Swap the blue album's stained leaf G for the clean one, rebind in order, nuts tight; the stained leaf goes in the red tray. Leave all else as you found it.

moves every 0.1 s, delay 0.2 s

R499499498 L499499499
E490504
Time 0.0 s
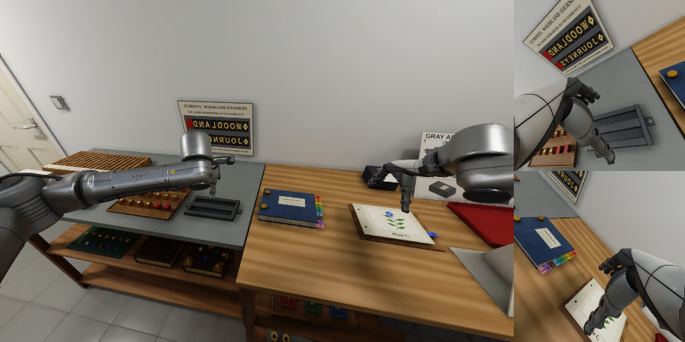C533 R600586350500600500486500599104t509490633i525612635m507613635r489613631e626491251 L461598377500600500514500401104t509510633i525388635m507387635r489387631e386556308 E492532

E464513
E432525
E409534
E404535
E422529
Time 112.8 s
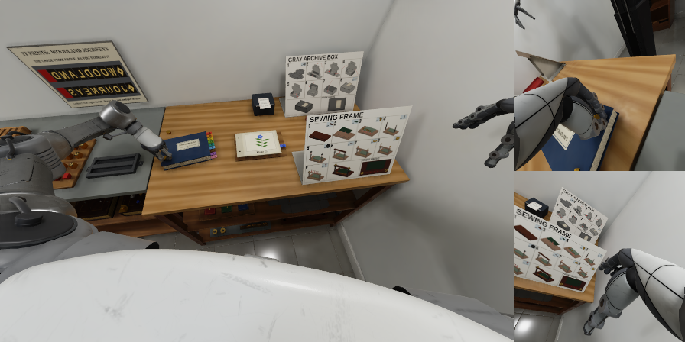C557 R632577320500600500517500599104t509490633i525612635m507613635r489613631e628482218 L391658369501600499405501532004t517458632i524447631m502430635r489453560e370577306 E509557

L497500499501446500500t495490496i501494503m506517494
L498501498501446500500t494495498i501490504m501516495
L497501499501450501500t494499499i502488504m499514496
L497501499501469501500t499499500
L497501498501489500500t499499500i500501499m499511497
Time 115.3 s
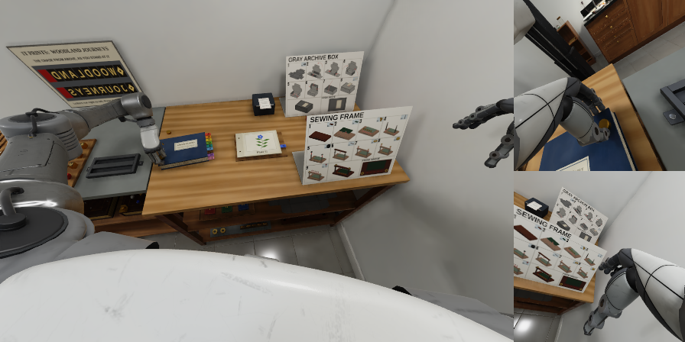C557 R632577320500600500517500599104t509490633i525612635m507613635r489613631e628482217 L390656368500600501479499598035t514476634i525425635m507425635r489457571e379571317 E509557

L500498498499558501500
L500499498499558501500t500499500
L499499499500558501500t500501500
L500499499500557501500
L500499498499557501500
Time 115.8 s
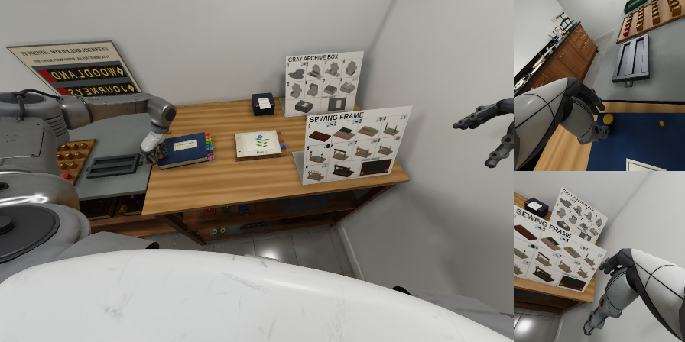C557 R632577320500600500517500599104t509490633i525612635m507613635r489613631e628482217 L390656368500600500576500565032t515473634i525425635m507425635r489457571e379562321 E509557

L500500498499557500500
L500501498500556500500
L499503498500556500500
L500504497500553499500
L501502497500533499500
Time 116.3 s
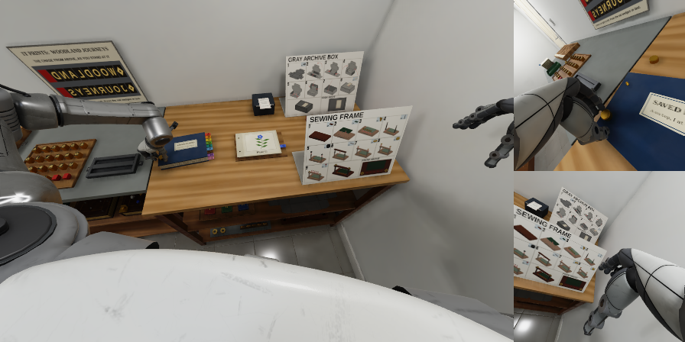C557 R632577320500600500517500599104t509490633i525612635m507613635r489613631e628482218 L390656368498600500593501464033t515474634i525424635m507425635r489457571e370550313 E509557

L501500498i500504500
Li500506500
L502500500500500500500i500507499
hold
L501499498i500507499
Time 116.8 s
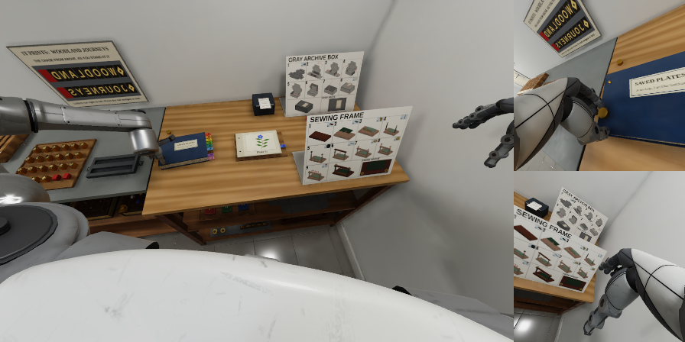C557 R632577320500600500517500599104t509490633i525612635m507613635r489613631e628482218 L390657368498600500571501430035t515474634i526421636m507425635r489457571e364546306 E509557

Li499507499
L501498498501499499500i499508498
L502493499501498498500i499509498
L503487500i499509498
L502486503
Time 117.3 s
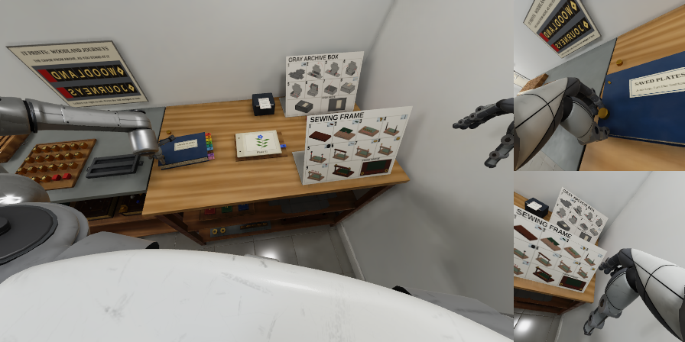C557 R632577320500600500517500599104t509490633i525612635m507613635r489613631e628482218 L390657367499600500571501430033t515474634i526424636m507425635r489457571e364546306 E509557

L499492504500499499500i500501500
L498500504i500496501
L499506502i500495501
L500509500i500496501
L499509499
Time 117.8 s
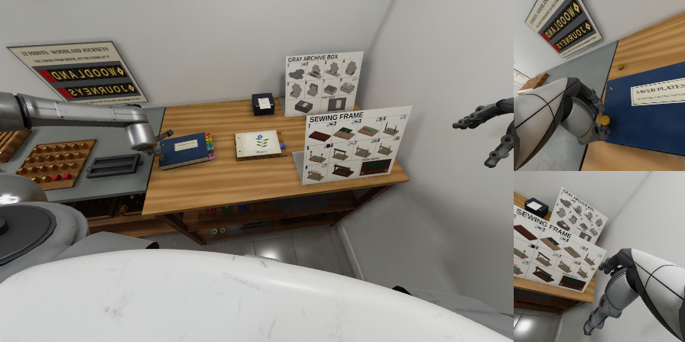C557 R632577320500600500517500599104t509490633i525612635m507613635r489613631e628482218 L390654370501600500572500431031t515474634i525428635m507425635r489457571e364544305 E509557

L500505498
hold
hold
hold
hold
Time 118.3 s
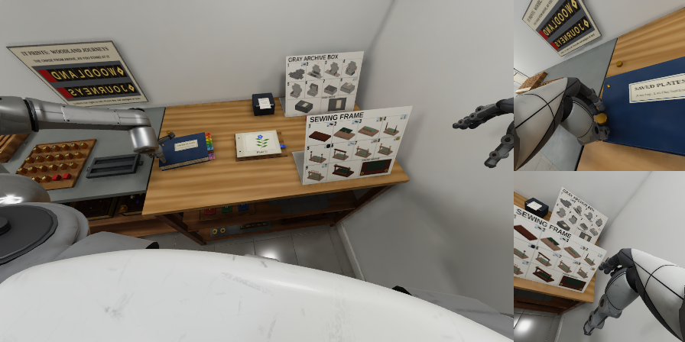C557 R632577320500600500517500599104t509490633i525612635m507613635r489613631e628482218 L390657369501600500572500431033t515474634i525425636m507425635r489457571e364546306 E509557

L501501501t501496500i500504500m500504500
L501503501t501495500i500506500m500507500
L501502500i500506500m500505500
Lt501496500i500506500m500505500
Lt501496500i500506499m500505500
Lt500501500i500503499m500501500
